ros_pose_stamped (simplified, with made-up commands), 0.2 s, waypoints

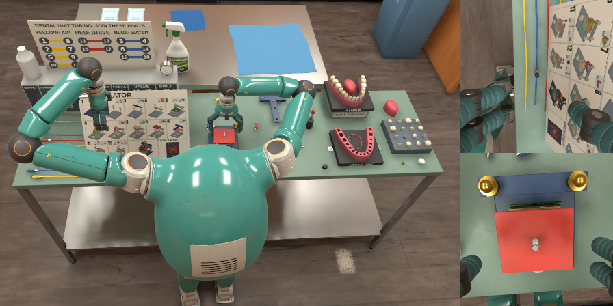R 331 -108 148, 0 0 -100, -13 -99 0, 94, tips 0 -56 145, 12 55 147, -12 55 147. L 286 334 310, 0 0 -100, 99 -13 0, 53, tips 0 36 145, 12 -34 147, -12 -35 147. Base. Camera -680 117 1387, 57 -15 -81, -17 -98 6
right_pose: {position: {x: 0.3306, y: -0.1083, z: 0.1484}, orientation: {x: 0.998, y: -0.066, z: 0.000, w: 0.001}}
right_gripper: {position: 0.0941}
right_thumb: {thumb_x: 0.0000, thumb_y: -0.0563, thumb_z: 0.1454}
right_index: {index_x: 0.0115, index_y: 0.0549, index_z: 0.1468}
right_middle: {middle_x: -0.0115, middle_y: 0.0549, middle_z: 0.1467}
left_pose: {position: {x: 0.2864, y: 0.3340, z: 0.3097}, orientation: {x: 0.750, y: 0.661, z: -0.001, w: 0.000}}
left_gripper: {position: 0.0534}
left_thumb: {thumb_x: 0.0000, thumb_y: 0.0359, thumb_z: 0.1454}
left_index: {index_x: 0.0115, index_y: -0.0344, index_z: 0.1467}
left_middle: {middle_x: -0.0115, middle_y: -0.0346, middle_z: 0.1467}
base: {forward: 0.0000, left: 0.0000, turn_left: 0.000}

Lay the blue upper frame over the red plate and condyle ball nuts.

right_pose: {position: {x: 0.3306, y: -0.1084, z: 0.1539}, orientation: {x: 0.998, y: -0.066, z: -0.003, w: -0.002}}
right_gripper: {position: 0.0950}
right_thumb: {thumb_x: 0.0000, thumb_y: -0.0569, thumb_z: 0.1453}
right_index: {index_x: 0.0115, index_y: 0.0553, index_z: 0.1467}
right_middle: {middle_x: -0.0115, middle_y: 0.0553, middle_z: 0.1466}
left_pose: {position: {x: 0.2865, y: 0.3339, z: 0.3096}, orientation: {x: 0.750, y: 0.661, z: -0.001, w: 0.000}}
left_thumb: {thumb_x: 0.0000, thumb_y: 0.0362, thumb_z: 0.1454}
left_index: {index_x: 0.0115, index_y: -0.0347, index_z: 0.1467}
left_middle: {middle_x: -0.0115, middle_y: -0.0346, middle_z: 0.1469}
base: {forward: -0.0001, left: 0.0000, turn_left: 0.000}
